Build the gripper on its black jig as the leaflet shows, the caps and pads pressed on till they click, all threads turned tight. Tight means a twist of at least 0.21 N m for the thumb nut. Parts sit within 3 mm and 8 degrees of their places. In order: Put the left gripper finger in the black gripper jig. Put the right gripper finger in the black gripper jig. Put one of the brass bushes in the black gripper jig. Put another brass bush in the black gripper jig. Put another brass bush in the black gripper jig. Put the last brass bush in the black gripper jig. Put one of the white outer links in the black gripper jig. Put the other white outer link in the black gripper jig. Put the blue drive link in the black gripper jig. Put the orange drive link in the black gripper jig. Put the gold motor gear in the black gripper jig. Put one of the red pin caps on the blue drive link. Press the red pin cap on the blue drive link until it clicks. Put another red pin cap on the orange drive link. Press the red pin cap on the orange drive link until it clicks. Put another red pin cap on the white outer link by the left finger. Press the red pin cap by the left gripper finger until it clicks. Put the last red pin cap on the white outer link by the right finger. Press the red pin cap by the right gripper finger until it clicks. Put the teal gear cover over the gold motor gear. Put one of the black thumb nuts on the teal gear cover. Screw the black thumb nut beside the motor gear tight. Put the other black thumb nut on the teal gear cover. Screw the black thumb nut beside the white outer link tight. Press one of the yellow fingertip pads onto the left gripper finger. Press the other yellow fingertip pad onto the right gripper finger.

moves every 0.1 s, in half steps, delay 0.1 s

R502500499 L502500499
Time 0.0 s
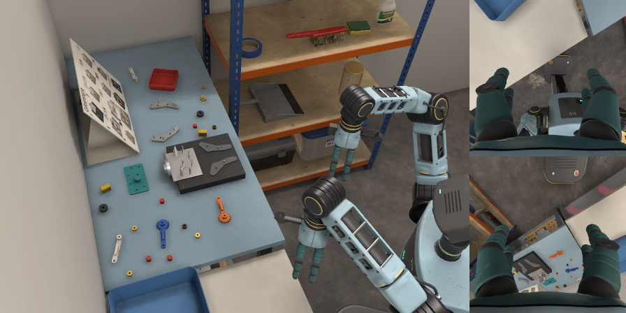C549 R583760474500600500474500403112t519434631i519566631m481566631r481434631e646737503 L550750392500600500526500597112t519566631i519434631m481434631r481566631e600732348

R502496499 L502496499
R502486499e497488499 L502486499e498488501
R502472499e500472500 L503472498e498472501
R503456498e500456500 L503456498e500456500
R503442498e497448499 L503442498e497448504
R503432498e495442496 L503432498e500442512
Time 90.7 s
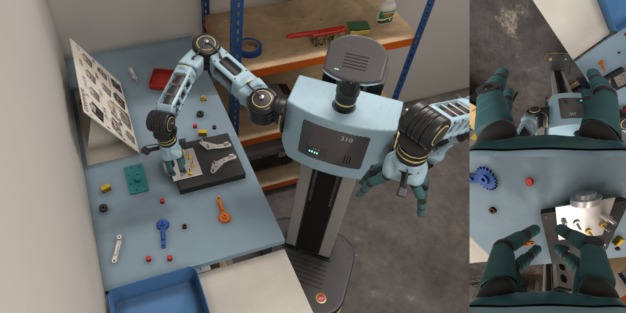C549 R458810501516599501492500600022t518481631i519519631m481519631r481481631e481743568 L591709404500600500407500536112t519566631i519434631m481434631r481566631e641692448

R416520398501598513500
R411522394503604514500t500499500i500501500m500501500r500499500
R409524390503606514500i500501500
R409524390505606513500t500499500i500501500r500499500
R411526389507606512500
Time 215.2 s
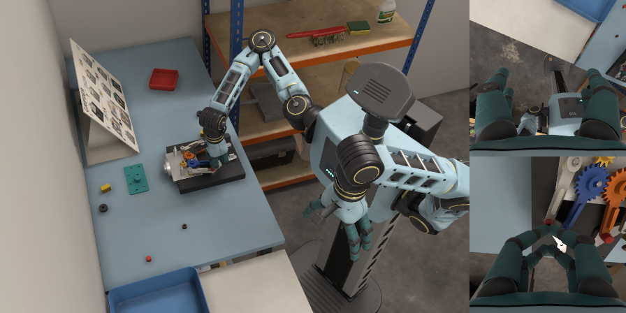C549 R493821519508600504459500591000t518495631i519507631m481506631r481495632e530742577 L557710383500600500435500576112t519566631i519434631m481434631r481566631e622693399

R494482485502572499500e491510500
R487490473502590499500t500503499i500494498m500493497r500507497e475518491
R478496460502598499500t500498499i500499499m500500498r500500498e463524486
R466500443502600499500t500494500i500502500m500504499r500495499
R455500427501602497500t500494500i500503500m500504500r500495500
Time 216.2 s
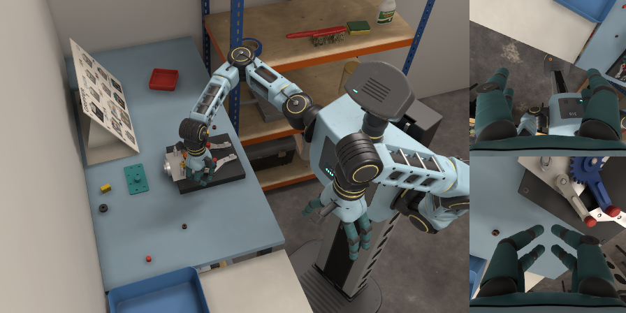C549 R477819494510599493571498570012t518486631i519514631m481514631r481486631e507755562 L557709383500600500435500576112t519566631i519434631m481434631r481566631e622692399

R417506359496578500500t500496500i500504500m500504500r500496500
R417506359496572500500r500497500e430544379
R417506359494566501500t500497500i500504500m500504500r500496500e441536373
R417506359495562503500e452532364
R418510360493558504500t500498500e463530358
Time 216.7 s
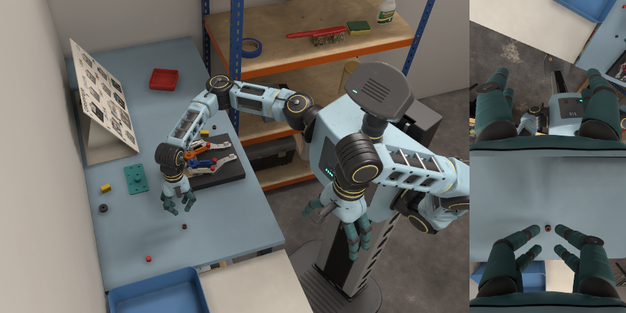C549 R460821466507599486597496525023t518480631i519519631m481519631r481481631e493765538 L557709383500600500435500576112t519566631i519434631m481434631r481566631e622692399

R419514362493556504500e473522353
R421516366493552504500r500499500
R429518380494546506500
R441520398497536506500
R457520428497526506500
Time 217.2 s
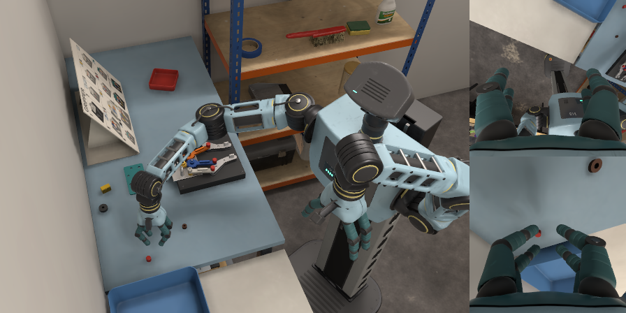C549 R444825439502598481599496489025t518479631i519521631m481521631r481479631e490768508 L557709383500600500435500576112t519566631i519434631m481434631r481566631e623692399

R472518454498518505500
R485512476
hold
hold
hold
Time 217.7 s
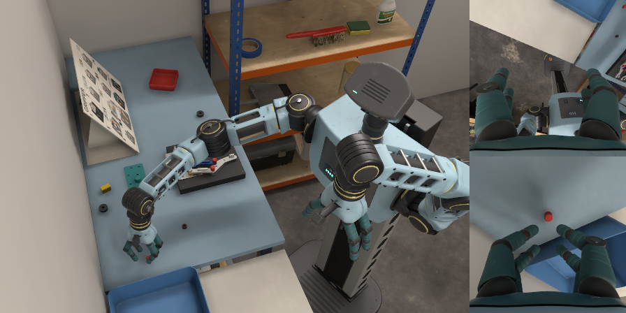C549 R439828431498598481598498479025t518479631i519521631m481521631r481479631e492768499 L557709383500600500435500576112t519566631i519434631m481434631r481566631e623692399

hold
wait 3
R504498503
hold
hold
hold
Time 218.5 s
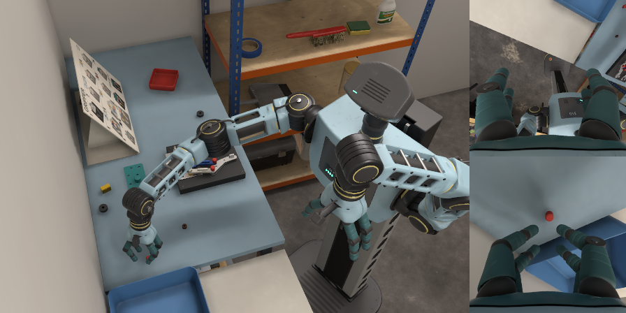C549 R439828431497598481598499479025t518479631i519521631m481521631r481479631e492768499 L557709383500600500435500576112t519566631i519434631m481434631r481566631e623692399

R504502500499500503500
R506508499
R509520500
R509530500498500501500
R509538500498500501500
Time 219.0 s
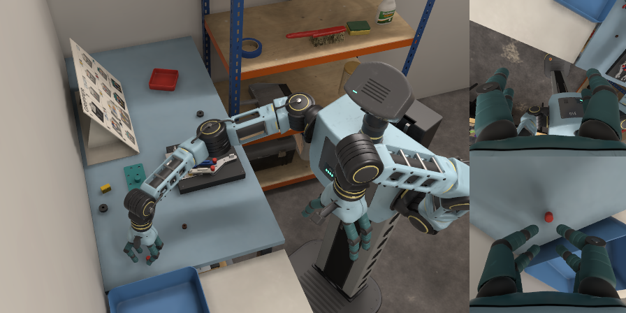C549 R440830431496598480598500479025t518479631i519521631m481521631r481479631e492770500 L557709383500600500435500576112t519566631i519434631m481434631r481566631e623692399

R506540499
R504534500498500501500
R504528500t500505500i500495500m500495500r500505500
R503518501
R503512501t500505500i500495500r500505500
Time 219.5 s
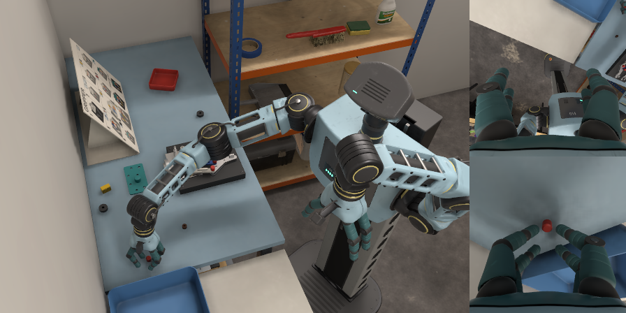C549 R440837431496598479598500479019t518483631i519518631m481518631r481482631e493772499 L557709383500600500435500576112t519566631i519434631m481434631r481566631e623692399

Rt500505500i500495500m500495500r500505500
Rt500505500i500495500m500495500r500505500
Rt500501500i500499500m500499500r500502500
Rt500503498i500494497m500496498r500505497
Rt500506497i500489495m500492496r500509496
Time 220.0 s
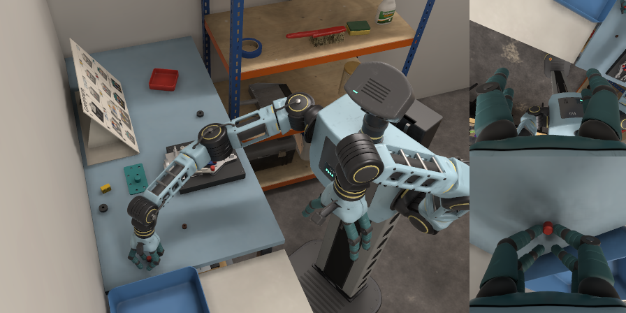C549 R440838431496598479598500479013t518486631i519515631m481513631r481488631e493773499 L557709383500600500435500576112t519566631i519434631m481434631r481566631e623692399

Rt500508496i500487494m500490495r500511495
Rt500507497i500488495r500507497
Rt500508497m500495498r500505498
R504494503
R504490503
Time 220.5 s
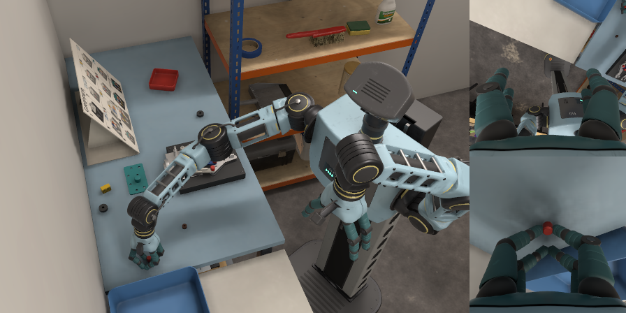C549 R440838431496598479598500479011t518487630i519514630m481507628r481494628e493773499 L557709383500600500435500576112t519566631i519434631m481434631r481566631e623692399

R505478504501498502500
R507464508501496502500
R521448525500486500500
R543438556500472500500
R563438589500454500500
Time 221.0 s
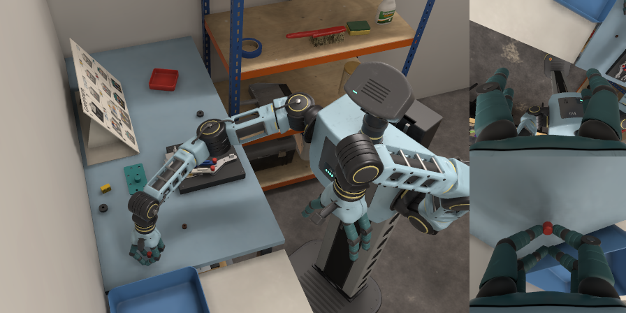C549 R442831434496598479599501485011t518487630i519514630m481507628r481494628e491771507 L557709383500600500435500576112t519566631i519434631m481434631r481566631e623692399

R580444616500442500500
R589454631501432497500
R594464640501428497500
R591472644503426496500
R589476647503426496500
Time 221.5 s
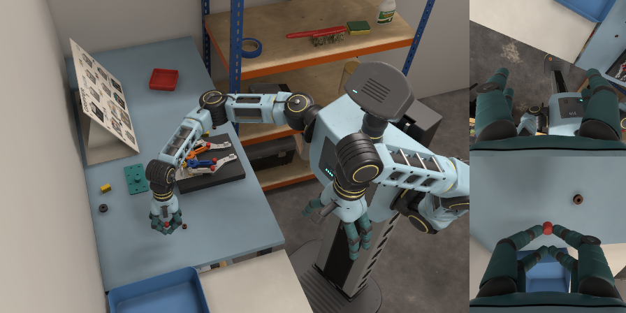C549 R458822459504598479596502528011t518487630i519514630m481507628r481494628e493766538 L557709383500600500435500576112t519566631i519434631m481434631r481566631e623692399

R582480651503424496500
R577482654503424496500
R569484656503422496500
R561486659503422496500
R553488661501422497500
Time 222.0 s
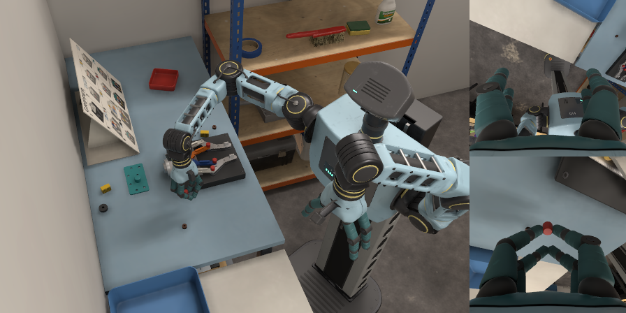C549 R473819490514598485569501572011t518487630i519514630m481507628r481494628e506756562 L557709383500600500435500576112t519566631i519434631m481434631r481566631e622692399

R546492665502424499500
R539494666502424499500e591444564
R531496668502424499500
R526496666501424497500
R520500667502426499500
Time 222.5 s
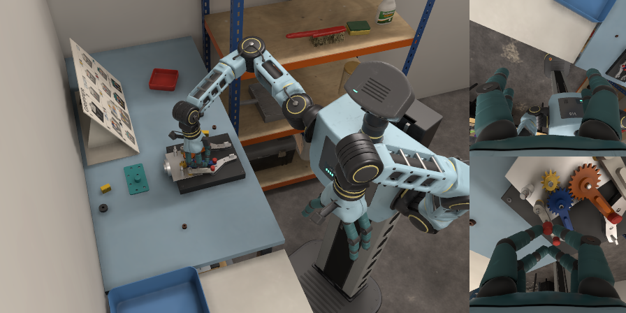C549 R479818522519598494524501597011t518487630i519514630m481507628r481494628e524744575 L557709383500600500435500576112t519566631i519434631m481434631r481566631e622692399

R517504658502432499500
R514508641502440499500
R510510613502452499500
R506512581502464499500
R505510550503478501500
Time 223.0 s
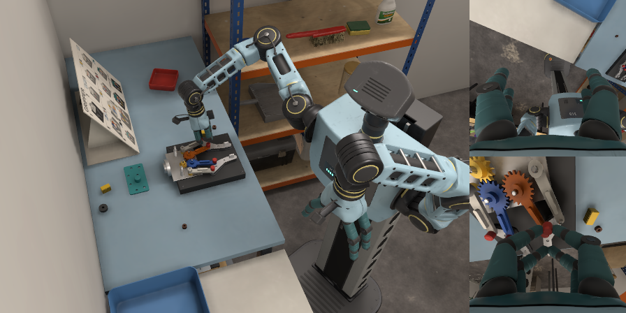C549 R481820549520598502485501599011t518487630i519514630m481507628r481494628e535738578 L557709383500600500435500576112t519566631i519434631m481434631r481566631e622692399

hold
R503502510
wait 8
R502498499
hold
hold
R503500498
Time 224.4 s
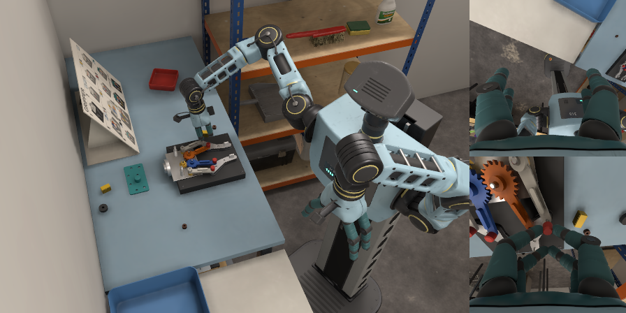C549 R481821552520598504480500598011t518487630i519514630m481507628r481494628e536738579 L557709383500600500435500576112t519566631i519434631m481434631r481566631e622692399

R503500498502498499500
R504502495
R503502496
R503504498
R504506500
R504510500
